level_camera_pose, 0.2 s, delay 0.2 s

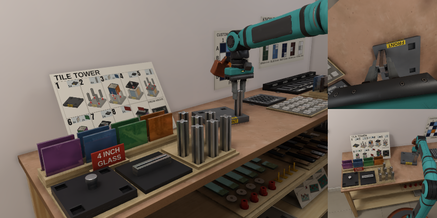R 298 261 1075, 0 100 0, -94 0 -35, 24. Base. Camera 371, -1 27 96, 100 5 0
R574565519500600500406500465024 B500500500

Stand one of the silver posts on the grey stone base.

R574565519500600500406500465038
